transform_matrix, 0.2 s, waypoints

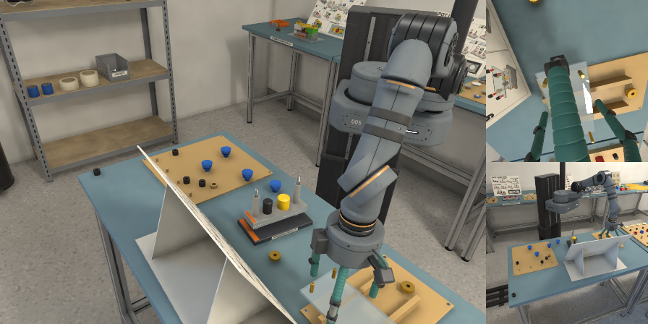R 546 27 34, 0 0 -100, -100 6 0, 128. Base. Camera 1089 20 678, -79 -30 -54, -37 93 2
matrix: -0.056 -0.998 0.003 0.546 -0.998 0.056 0.000 0.027 0.000 -0.003 -1.000 0.034; gripper: 0.128
base: 0.000 0.000 0.000

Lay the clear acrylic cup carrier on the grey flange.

matrix: -0.056 -0.998 0.005 0.546 -0.998 0.056 -0.001 0.026 0.001 -0.006 -1.000 0.024
